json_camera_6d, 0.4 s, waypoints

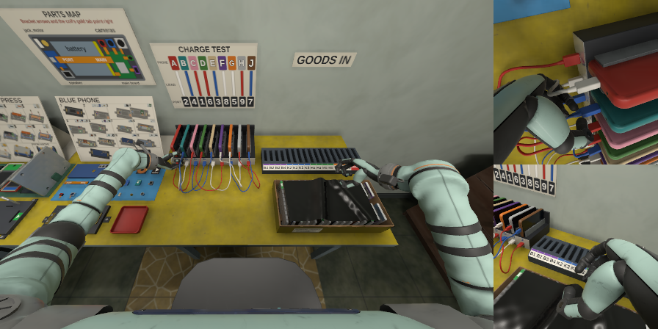R 280 41 511, -57 49 66, 4 -79 62, 14, tips 14 21 90, 14 58 92, 5 37 63. L -280 -33 726, 82 -43 39, 0 -68 -74, 7, tips 16 -25 90, 15 -53 92, 5 -36 62. Base. Head 0 49. Camera 1442, 0 -62 -79
{"right": {"position": [0.280, 0.041, 0.511], "rotation": [-0.818, -0.380, -0.432, 0.039, -0.785, 0.618], "gripper": 0.014, "thumb": [0.014, 0.021, 0.090], "index": [0.014, 0.058, 0.092], "middle": [0.005, 0.037, 0.063]}, "left": {"position": [-0.280, -0.033, 0.726], "rotation": [-0.579, -0.599, 0.553, -0.004, -0.676, -0.737], "gripper": 0.007, "thumb": [0.016, -0.025, 0.090], "index": [0.015, -0.053, 0.092], "middle": [0.005, -0.036, 0.062]}, "base": [0.000, 0.000, 0.000], "head": [-0.003, 0.850]}

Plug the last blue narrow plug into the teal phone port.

{"right": {"position": [0.280, 0.041, 0.511], "rotation": [-0.818, -0.381, -0.432, 0.039, -0.785, 0.618], "gripper": 0.014, "thumb": [0.014, 0.021, 0.090], "index": [0.014, 0.058, 0.091], "middle": [0.005, 0.037, 0.063]}, "left": {"position": [-0.288, -0.029, 0.723], "rotation": [-0.577, -0.601, 0.553, -0.004, -0.676, -0.737], "gripper": 0.051, "thumb": [0.014, 0.000, 0.102], "index": [0.013, -0.097, 0.098], "middle": [0.005, -0.036, 0.062]}, "base": [0.000, 0.000, 0.000], "head": [-0.002, 0.850]}
